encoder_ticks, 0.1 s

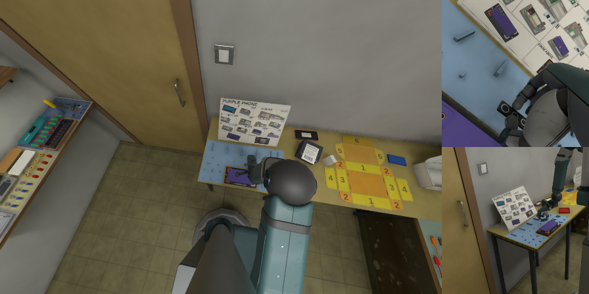R joints -90 62 109 -28 -1, 46 523 39, 1 0 -100, -1 100 0, 4, tips 18 32 107, 18 59 109, 6 44 68. Torso joints 802. Base. Head 100 66. Camera -71 232 908, -7 40 -91, 98 18 0
1025,2748,3292,1731,2041,4,18,32,107,18,59,109,6,44,68,802,0,0,2048,3190,2798

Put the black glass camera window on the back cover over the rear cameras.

1014,2746,3304,1724,2054,1,17,33,106,18,56,107,6,44,69,802,0,0,2048,3188,2798
